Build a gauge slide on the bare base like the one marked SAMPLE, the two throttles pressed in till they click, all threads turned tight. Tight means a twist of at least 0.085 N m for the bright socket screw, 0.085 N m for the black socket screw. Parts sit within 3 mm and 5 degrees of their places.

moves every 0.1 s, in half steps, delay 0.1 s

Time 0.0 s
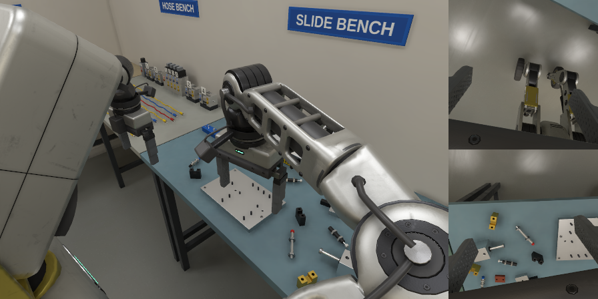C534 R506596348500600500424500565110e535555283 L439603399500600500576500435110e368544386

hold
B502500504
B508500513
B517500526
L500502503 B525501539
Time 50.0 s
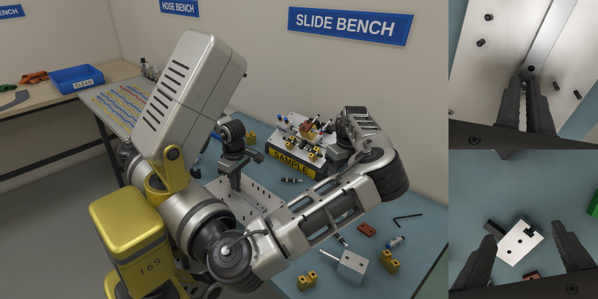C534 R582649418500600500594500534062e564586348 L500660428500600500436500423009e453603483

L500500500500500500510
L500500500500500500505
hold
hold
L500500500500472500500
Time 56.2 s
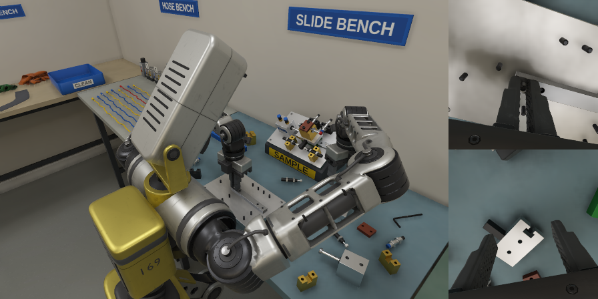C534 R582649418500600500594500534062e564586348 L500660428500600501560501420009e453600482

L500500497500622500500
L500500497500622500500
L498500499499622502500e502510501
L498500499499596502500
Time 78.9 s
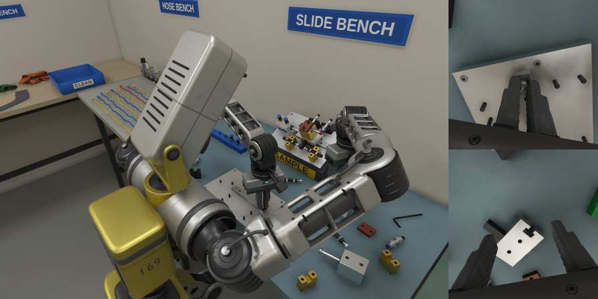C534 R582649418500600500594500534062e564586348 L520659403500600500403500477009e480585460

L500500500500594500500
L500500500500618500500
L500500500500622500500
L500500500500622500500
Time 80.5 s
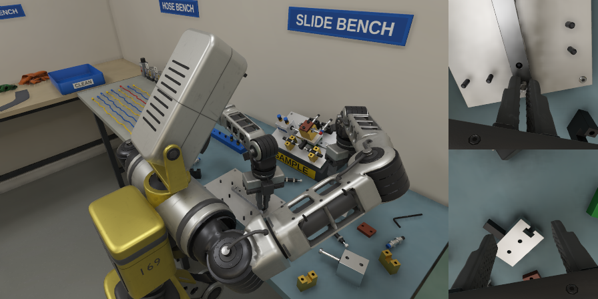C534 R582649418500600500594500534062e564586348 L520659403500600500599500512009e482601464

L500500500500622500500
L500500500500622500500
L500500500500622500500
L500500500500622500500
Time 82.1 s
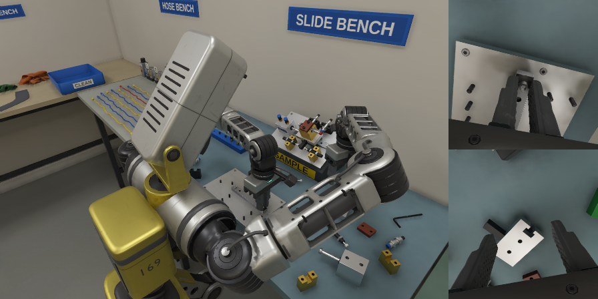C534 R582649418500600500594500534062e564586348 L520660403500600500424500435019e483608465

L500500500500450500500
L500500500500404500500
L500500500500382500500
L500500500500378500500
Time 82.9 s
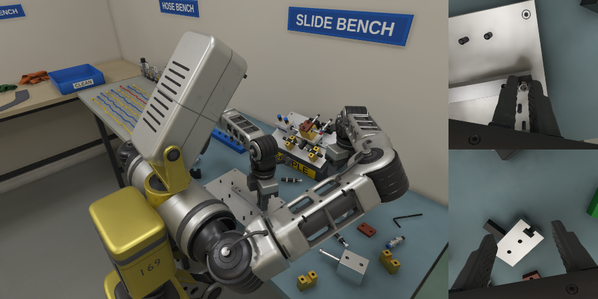C534 R582649418500600500594500534062e564586348 L520660403500600500537500407014e483605465

L500500500500378500500
L500500500500378500500
L500500500500378500500
L500500500501376498500
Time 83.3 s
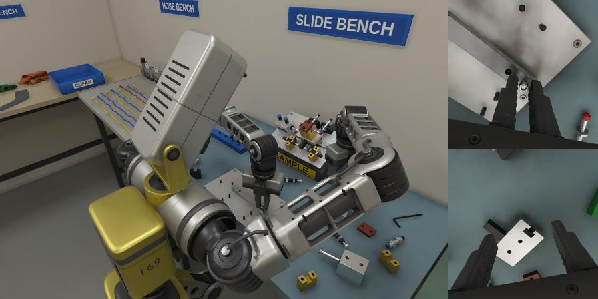C534 R582649418500600500594500534062e564586348 L520660403499600500595501470014e482602464

L500500500500376500500
L500500500500378500500
L502500501500378500500
L500500500501378498500e497478498
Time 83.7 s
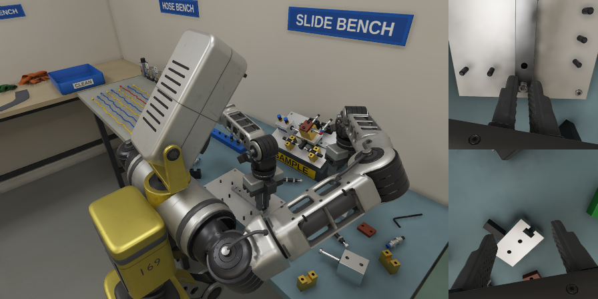C534 R582649418500600500594500534062e564586348 L520660403499600500583500556014e482600464

L500500500500378500500
L498500499500378500500
L500500500500378500500
L500500500500378500500
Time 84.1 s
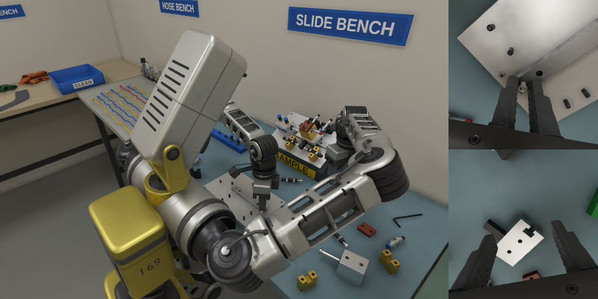C534 R582649418500600500594500534062e564586348 L520660403500600500509500600014e482596463

L500500500500378500500
L500500500500378500500e496472492
L500500500500378500500
L500498500500376500500
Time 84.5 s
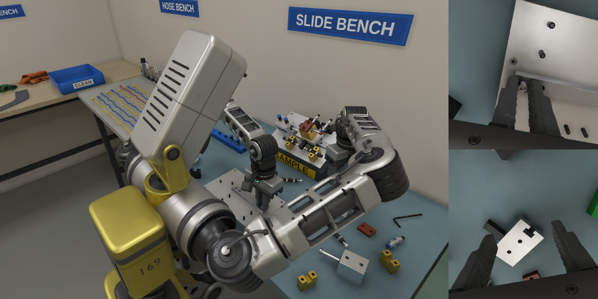C534 R582649418500600500594500534062e564586348 L520660403500600500428500570014e481591462

L500498500500376500500
L500500500500386500500
L500500500500428500500
L500500500500472500500
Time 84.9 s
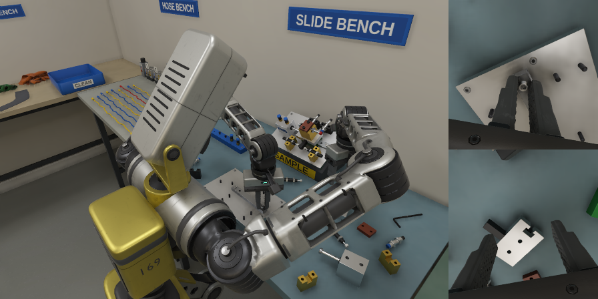C534 R582649418500600500594500534062e564586348 L520660403500600500401500490014e480586460

L500500500
hold
L500500500500502500486
hold
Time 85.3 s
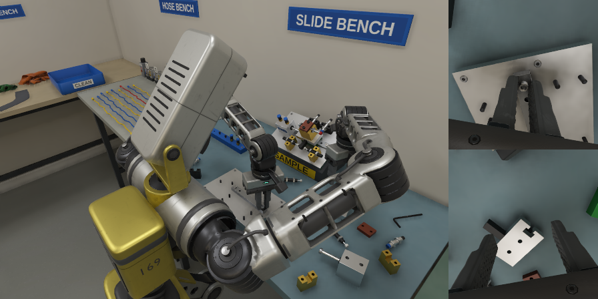C534 R582649418500600500594500534062e564586348 L520660403500600500403500477014e480585460

hold
hold
L500500500500508500500
L500500500500548500500
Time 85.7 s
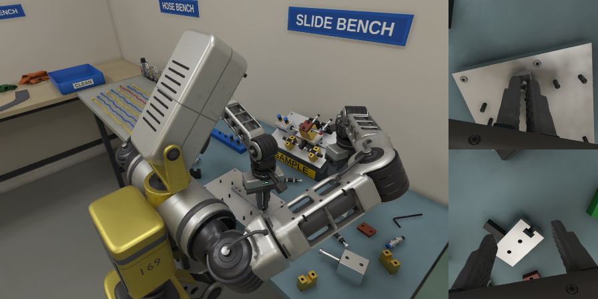C534 R582649418500600500594500534062e564586348 L520660403500600500402500478009e480586460

L500500500500594500500
L500500500500618500500
L500500500500622500500
L500500500500622500500
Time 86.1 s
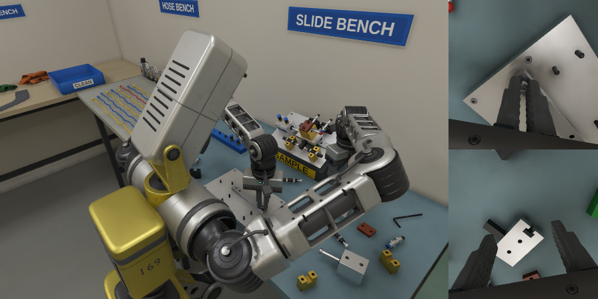C534 R582649418500600500594500534062e564586348 L520660403500600500406500534009e481589462

L500500500500622500500
L500500500500622500500
L500500500500622500500
L499500502500622500500e500510503
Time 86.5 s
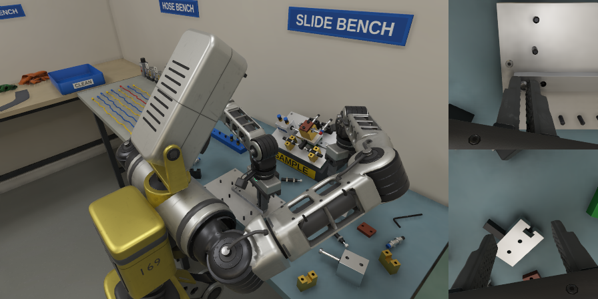C534 R582649418500600500594500534062e564586348 L520660403500600500467500594009e481595463

L499500502500622500500
L499500502500622500500
L499500502500622500500
L499500502500622500500
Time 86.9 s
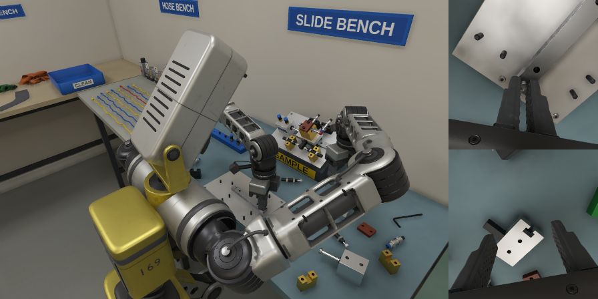C534 R582649418500600500594500534062e564586348 L520660403500600500552500585009e482598464

L499500502500622500500
L499500502500624500500
L499500502501624498500
L499500502501622498500
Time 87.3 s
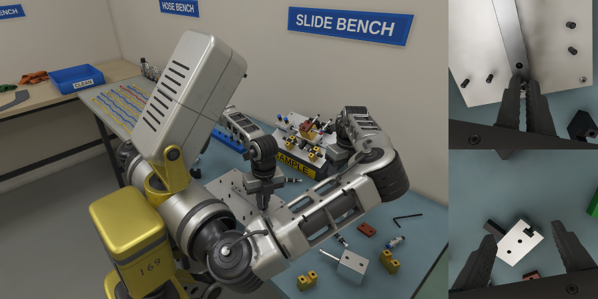C534 R582649418500600500594500534062e564586348 L520660403500600500599500512009e482602464

L499500502500622500500
L499500502502622501500e503508500
L500500503502622501500
L502500501500622500500
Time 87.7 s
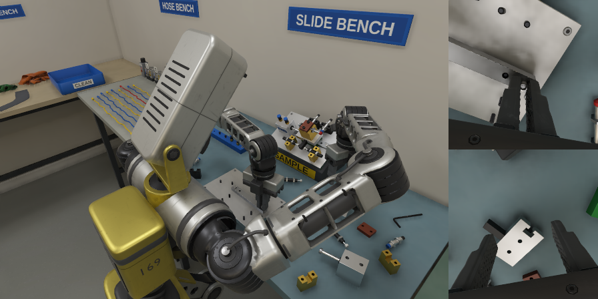C534 R582649418500600500594500534062e564586348 L520660403500600500572500431009e482605465

L502500501500622500500
L502500501500622500500
L502500501500622500500
L500500500501622498500
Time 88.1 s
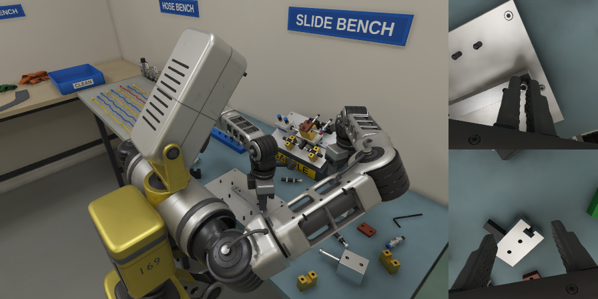C534 R582649418500600500594500534062e565586348 L520660403500600500491500400009e483607465

L500500500501614498500
L500500500500574500500
hold
L500500500500506500500
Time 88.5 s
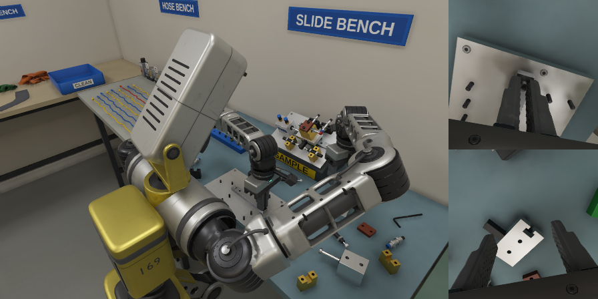C534 R582649418500600500594500534062e565585348 L520660403500600500426500433009e483609465

hold
hold
L500500500500498500510
L500500500500498500506
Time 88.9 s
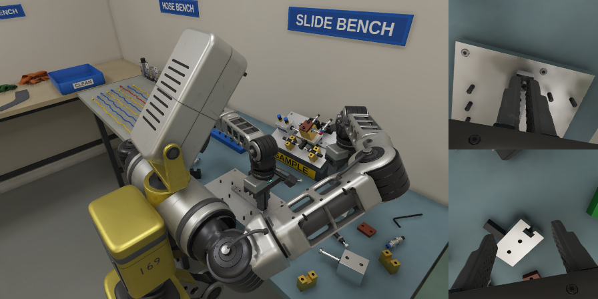C534 R582649418500600500594500534062e565585348 L520660403500600500424500435009e483609465

hold
hold
L500500500500492500500
L500500500500452500500e498488499
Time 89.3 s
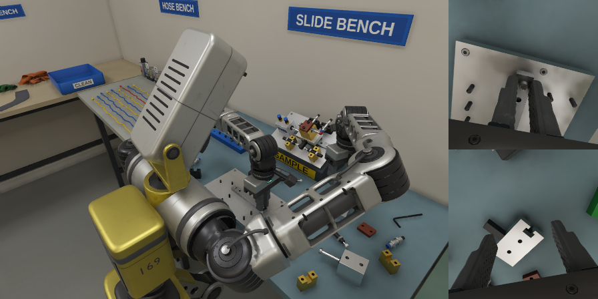C534 R582649418500600500594500534062e565585348 L520660403500600500424500435015e483609465

L500500500500406500500
L500500500500382500500
L500498500500378500500
L500500500500378500500
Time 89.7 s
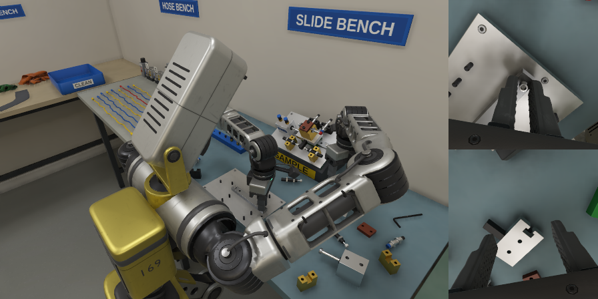C534 R582649418500600500594500534062e564586348 L520660403500600500471500404015e483606465

L500500500500378500500
L500500500500378500500
L500500500500378500500
L500500500500378500500
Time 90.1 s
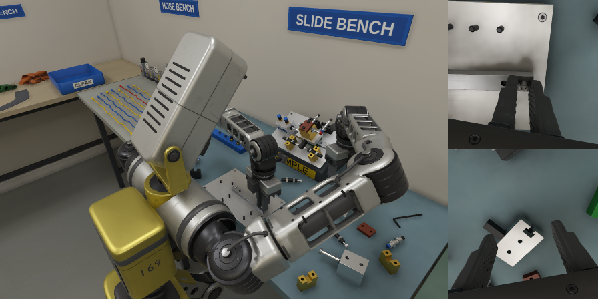C534 R582649418500600500594500534062e564586348 L520660403500600500556500417015e482605465

L500500500498378499500
L500500500498376499500
L500500500500376500500
L500500500500378500500e500480497
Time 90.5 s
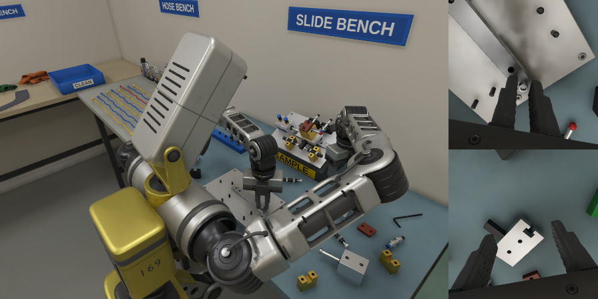C534 R582649418500600500594500534062e564586348 L520660403500600500600500492015e482603465

L500500500500378500500
L500500500500378500500
L500502500500378500500
L500500500500378500500
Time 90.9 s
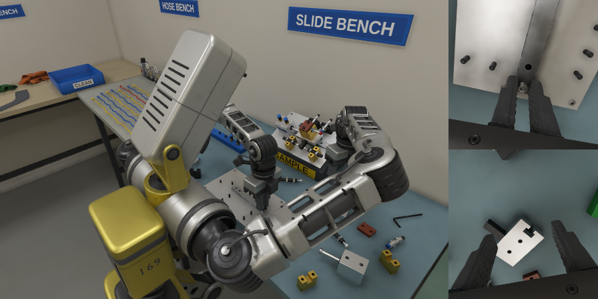C534 R582649418500600500594500534062e564586348 L520660403500600500569500573015e482599464

L500500500500378500500
L500500500500378500500e497474493
L500500500500378500500
L500498500500378500500
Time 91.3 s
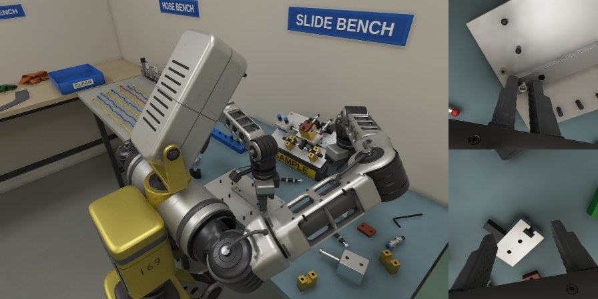C534 R582649418500600500594500534062e564586348 L520660403500600500487500599015e481595463

L500500500500378500500
L500500500500376500500
L500500500500376500500
L500500500500378500500
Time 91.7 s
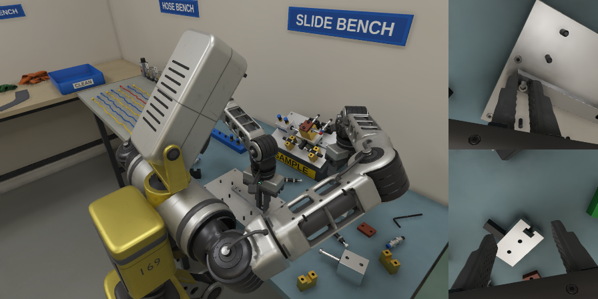C534 R582649418500600500594500534062e564586348 L520660403500600500414500552015e481591462

L500500500500386500500
L500500500500428500500
L500500500500472500500
L500500500
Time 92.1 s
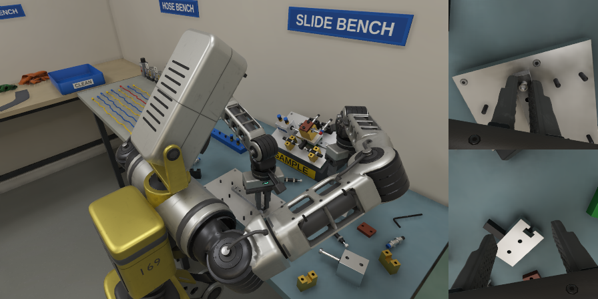C534 R582649418500600500594500534062e564586348 L520660403500600500402500480015e480587461

hold
L500500500500502500486
hold
L500500500
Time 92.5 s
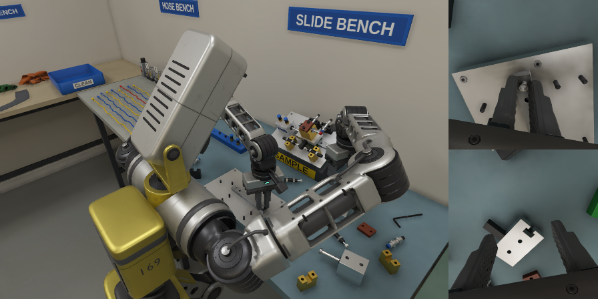C534 R582649418500600500594500534062e564586348 L520660403500600500403500478009e480587460

hold
L500500500500508500500
L500500500500548500500
L500500500500594500500
